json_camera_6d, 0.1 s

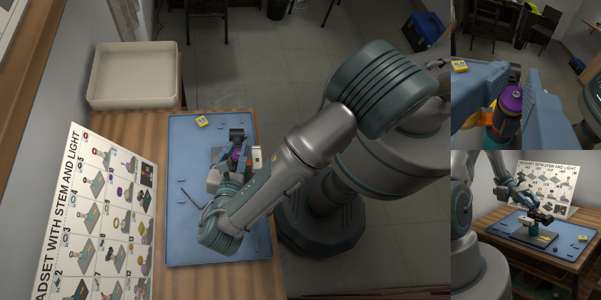R 44 -3 720, 22 -69 69, 98 18 -12, 20. Camera 801, 3 -48 -88
{"arm": {"position": [0.044, -0.003, 0.720], "rotation": [0.039, -0.698, -0.715, 0.975, 0.182, -0.125], "gripper": 0.020}}

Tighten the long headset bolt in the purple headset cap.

{"arm": {"position": [0.043, -0.004, 0.721], "rotation": [0.001, -0.696, -0.718, 0.996, 0.067, -0.063], "gripper": 0.020}}
